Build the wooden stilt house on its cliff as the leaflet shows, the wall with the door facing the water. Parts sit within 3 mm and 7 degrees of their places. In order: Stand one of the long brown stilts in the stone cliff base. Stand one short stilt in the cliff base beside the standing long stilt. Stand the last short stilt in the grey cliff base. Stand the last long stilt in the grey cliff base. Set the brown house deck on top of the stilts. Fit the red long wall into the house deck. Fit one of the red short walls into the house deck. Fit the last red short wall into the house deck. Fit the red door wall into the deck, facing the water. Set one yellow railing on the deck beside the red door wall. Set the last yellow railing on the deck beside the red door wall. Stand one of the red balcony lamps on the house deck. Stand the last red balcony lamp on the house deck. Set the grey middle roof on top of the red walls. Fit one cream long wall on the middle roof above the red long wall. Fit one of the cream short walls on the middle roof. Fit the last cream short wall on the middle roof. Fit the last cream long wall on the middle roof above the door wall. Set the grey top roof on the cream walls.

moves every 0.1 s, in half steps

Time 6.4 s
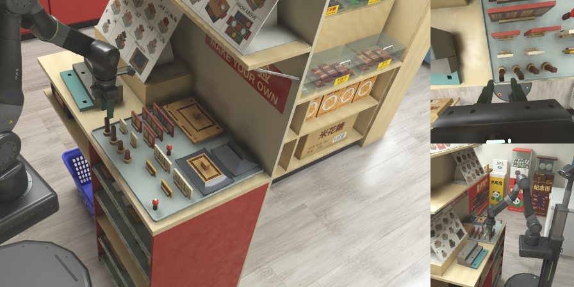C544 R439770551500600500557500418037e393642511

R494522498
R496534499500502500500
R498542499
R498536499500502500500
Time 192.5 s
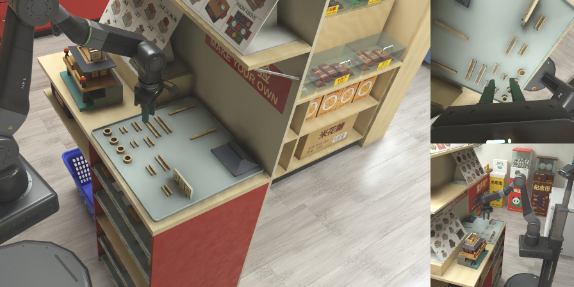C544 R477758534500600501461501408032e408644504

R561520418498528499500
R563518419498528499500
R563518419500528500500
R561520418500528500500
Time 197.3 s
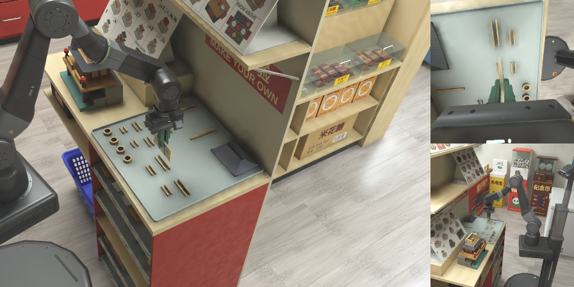C544 R487766519500600499417500444007e419649502

R433460577502502501500
R433460577
R434460575
R434462575500502500500
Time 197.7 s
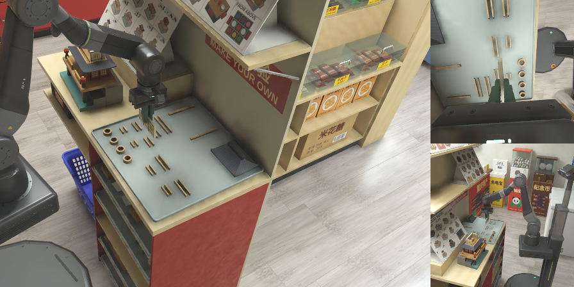C544 R473757536500600500417500445007e406644505

R434462575
R434460575
R434460575502502501500
R434460575
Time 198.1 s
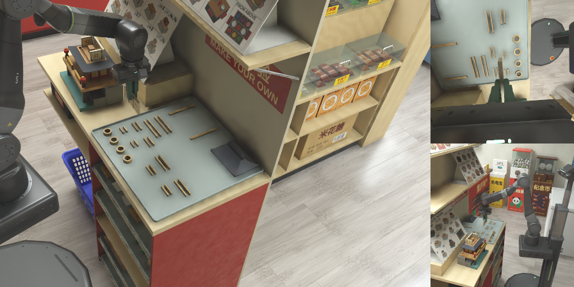C544 R458749553500600499416500446007e396641506

R436462576
R436462576502502501500
R434460575
R434460575
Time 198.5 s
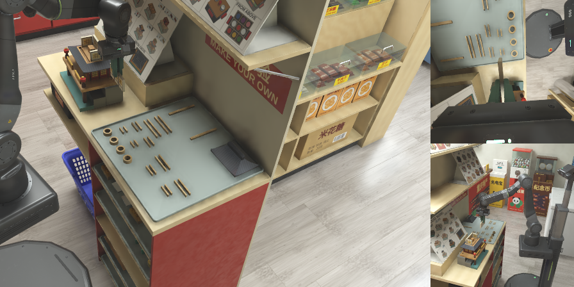C544 R444740570500600500415500447007e389641508

R434462575500502500500
R434462575
R434462575502502501500
R435460574
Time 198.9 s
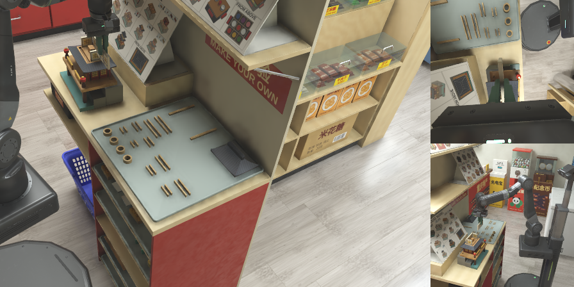C544 R429732587500600500415500448007e385641512

R437460575
R437462575
R435468574502502501500
R438496571
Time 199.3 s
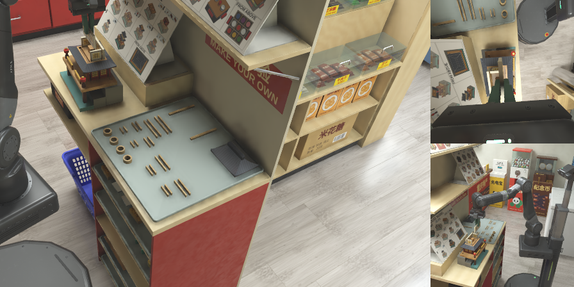C544 R415725605500600500414500449007e381644520

R445528563501502498500
R466562539
R485580514502502501500
R498570499
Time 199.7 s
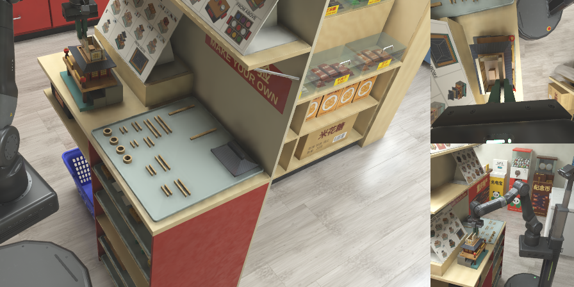C544 R409739612500600500413500450007e380648530

R501546496
R500522497
hold
hold
R501496496
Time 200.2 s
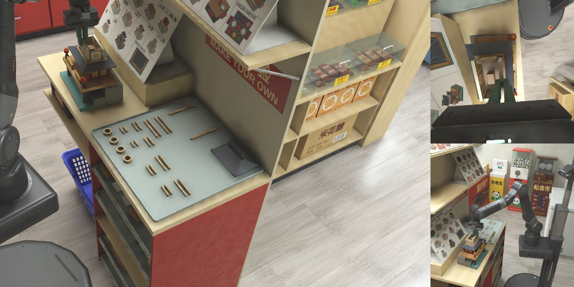C544 R409744612500600500413500450007e380649532

hold
hold
R501498496
R502498494
R502498494
